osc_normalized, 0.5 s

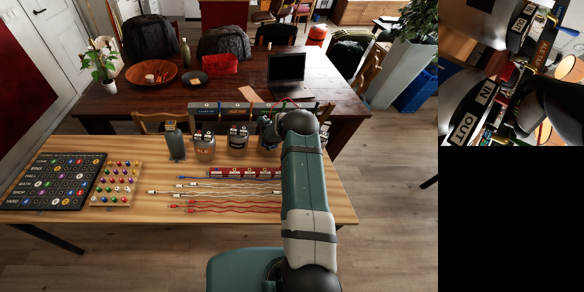R 815 -121 233, 65 -66 -37, 72 69 2, 0, tips 16 38 105, 19 54 108, 7 44 64. Base. Camera 14 170 950, 65 -1 -76, -1 -100 0

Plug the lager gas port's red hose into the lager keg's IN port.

[0.005, 0.013, 0.036, 0.000, 0.000, 0.000, 1.00, 0.000, 0.000, 0.000, 0.000, 0.000, 0.000, 0.000, 0.007, -0.007, 0.000, 0.000, 0.000]
